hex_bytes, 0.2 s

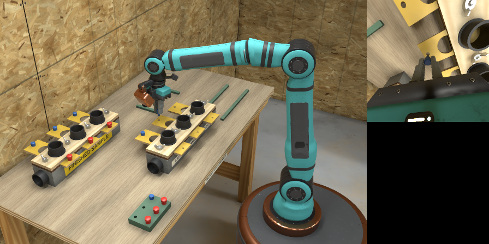R -112 1026 1625, 0 100 -1, 73 0 -69, 17. Base. Camera 1157, 0 56 83, 100 1 0

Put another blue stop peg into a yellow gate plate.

8007FE84E800800800FFF800800800
